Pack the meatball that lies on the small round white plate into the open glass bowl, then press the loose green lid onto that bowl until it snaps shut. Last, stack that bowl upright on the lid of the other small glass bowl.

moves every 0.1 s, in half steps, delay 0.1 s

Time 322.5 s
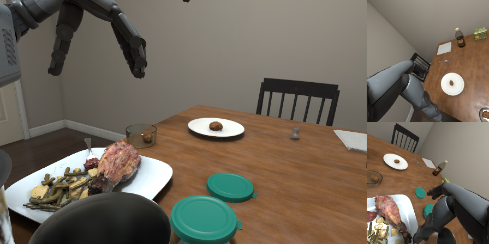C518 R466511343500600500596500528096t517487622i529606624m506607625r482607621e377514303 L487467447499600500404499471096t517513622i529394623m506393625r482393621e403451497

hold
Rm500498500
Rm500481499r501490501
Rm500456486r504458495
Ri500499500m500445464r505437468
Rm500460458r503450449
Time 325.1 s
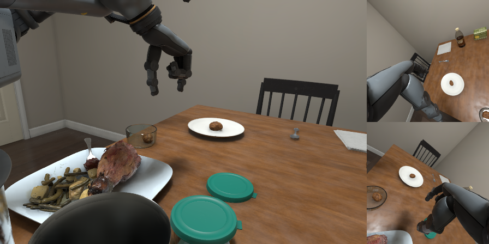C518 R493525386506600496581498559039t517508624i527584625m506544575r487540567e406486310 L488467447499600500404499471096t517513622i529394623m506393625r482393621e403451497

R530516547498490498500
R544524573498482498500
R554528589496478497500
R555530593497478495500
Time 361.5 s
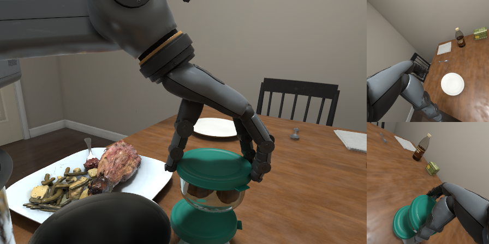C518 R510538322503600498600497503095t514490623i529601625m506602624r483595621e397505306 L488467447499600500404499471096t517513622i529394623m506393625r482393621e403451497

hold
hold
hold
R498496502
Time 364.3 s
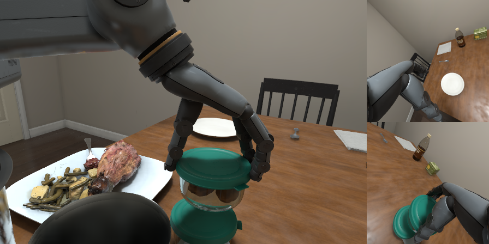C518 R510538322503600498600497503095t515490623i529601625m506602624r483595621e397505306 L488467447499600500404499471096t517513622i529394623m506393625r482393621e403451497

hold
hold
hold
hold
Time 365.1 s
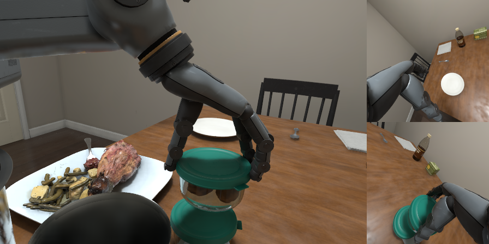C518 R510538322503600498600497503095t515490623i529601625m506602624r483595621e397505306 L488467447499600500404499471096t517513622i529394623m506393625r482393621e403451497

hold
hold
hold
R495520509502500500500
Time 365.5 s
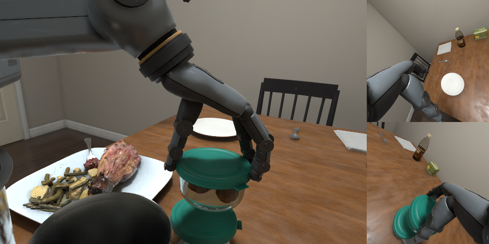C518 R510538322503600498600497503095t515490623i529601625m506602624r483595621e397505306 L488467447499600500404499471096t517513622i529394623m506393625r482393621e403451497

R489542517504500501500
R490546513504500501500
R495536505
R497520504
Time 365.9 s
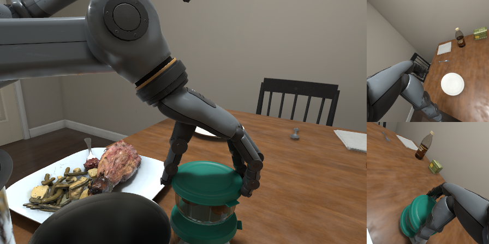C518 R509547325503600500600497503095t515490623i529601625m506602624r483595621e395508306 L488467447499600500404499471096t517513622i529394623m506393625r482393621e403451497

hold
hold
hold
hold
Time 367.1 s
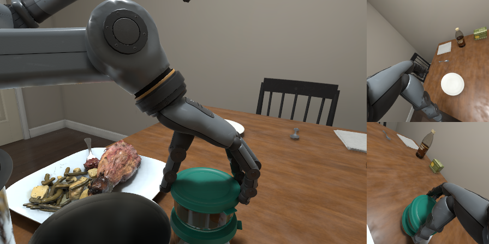C518 R509549325503600500600497503095t515490623i529601625m506602624r483595621e395509306 L488467447499600500404499471096t517513622i529394623m506393625r482393621e403451497

R500508500
R500510500
R500498500
hold
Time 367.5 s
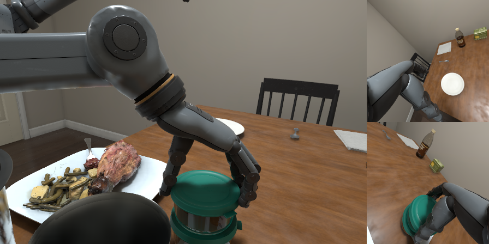C518 R509550325504600500600496503095t515490623i529601625m506601624r483594621e395510306 L487467447499600500404499471096t517513622i529394623m506393625r482393621e403451497

hold
hold
R498498502
hold
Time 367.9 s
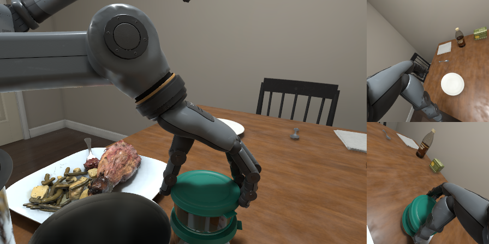C518 R509550325503600500600497503095t515490623i528601625m506601624r483594621e395510306 L487467447499600500404499471096t517513622i529394623m506393625r482393621e403451497

hold
hold
hold
hold
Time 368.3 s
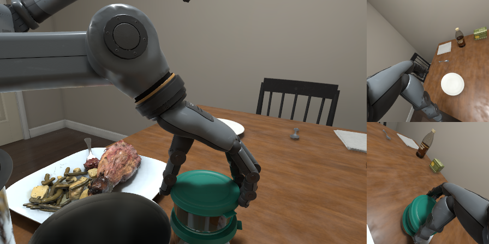C518 R509550325503600500600497503095t515490623i528601625m506601624r483594621e395510306 L488467447499600500404499471096t517513622i529394623m506393625r482393621e403451497

hold
hold
hold
hold
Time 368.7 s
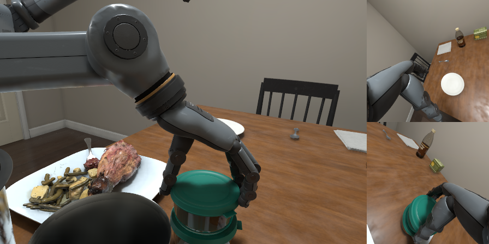C518 R509550325503600500600497503095t515490623i528601625m506601624r483594621e395510306 L488467447499600500404499471096t517513622i529394623m506393625r482393621e403451497

Rt502524504i499487502m500491500r500498501
R500500500t501511503i499494502m500496501r500499500
Rt500499500i500501500m500500501r500500499
Rm500501500r500501500
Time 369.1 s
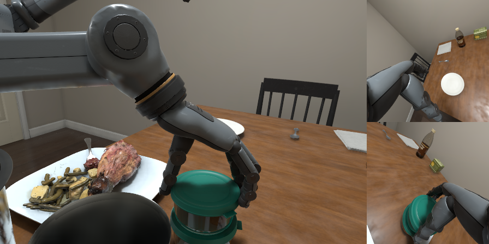C518 R509550325503600500600497503096t515489622i529602625m506602624r483594621e395510306 L487467447499600500404499471096t517513622i529394623m506393625r482393621e403451497

Rt500499500i500501500m500501500r500502500
Rt500499500i500501500m500502500r500503500
Rt500498499i500502499m500503499r500504500
Rt501492496i501510495m500509497r499511499
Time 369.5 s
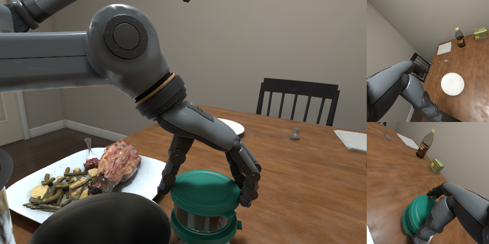C518 R509550325503600500600497503096t515486621i529603624m506604625r483597621e395510306 L487467447499600500404499471096t517513622i529394623m506393625r482393621e403451497

Rt502492495i501512493m500511495r498517496
Rt502494497i501508496
Rm500504498
Rt501500500m500501500
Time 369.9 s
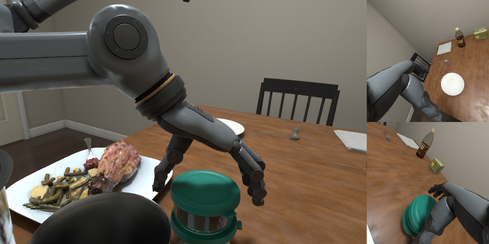C518 R509550325503600500600497503096t517479617i530614619m506615620r481614617e395510306 L487467447499600500404499471096t517513622i529394623m506393625r482393621e403451497

Rt500501500
R500486500
R500468500
R493442503
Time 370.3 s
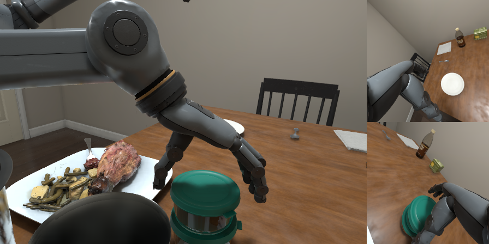C518 R509548325503600500600497503096t517480617i530614619m506615620r481615617e395510306 L488467447499600500404499471096t517513622i529394623m506393625r482393621e403451497

R487420506
R468416512
R442426522
R432440524
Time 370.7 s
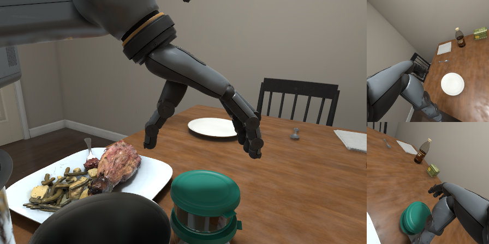C518 R504532327503600500600497502096t517480617i530614619m506615620r481615617e393505305 L488467447499600500404499471096t517513622i529394623m506393625r482393621e403451497

R436458523
R455478516
R481492505
hold
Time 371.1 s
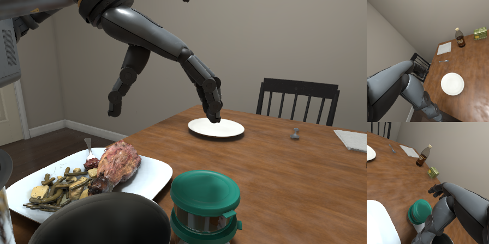C518 R492523331504600500600496502096t517480617i530614619m506615620r481615617e386508303 L487467447499600500404499471096t517513622i529394623m506393625r482393621e403451497

hold
hold
hold
hold
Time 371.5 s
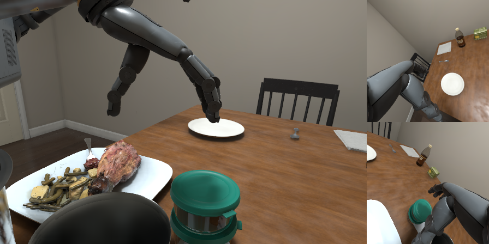C518 R492524331503600500600497502096t517480617i530614619m506615620r481615617e386508303 L487467447499600500404499471096t517513622i529394623m506393625r482393621e403451497

hold
hold
hold
hold
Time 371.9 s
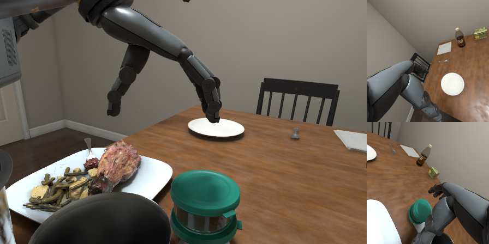C518 R492524331503600500600497502096t517480617i530614619m506615620r481615617e386508303 L487467447499600500404499471096t517513622i529394623m506393625r482393621e403451497

hold
hold
hold
hold
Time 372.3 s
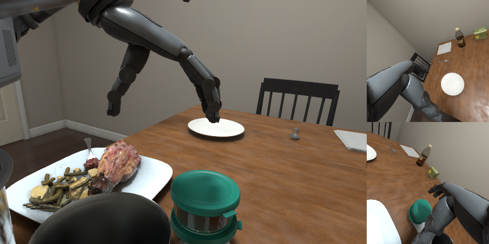C518 R492524331503600500600497502096t517480617i530614619m506615620r481615617e386508303 L487467447499600500404499471096t517513622i529394623m506393625r482393621e403451497

hold
hold
hold
hold
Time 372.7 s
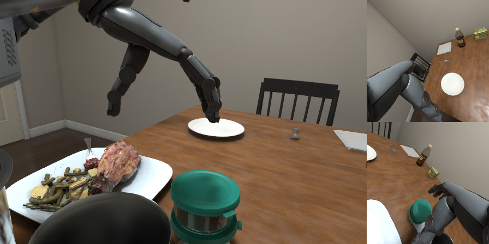C518 R492524331503600500600497502096t517480617i530614619m506615620r481615617e386508303 L487467447499600500404499471096t517513622i529394623m506393625r482393621e403451497

done
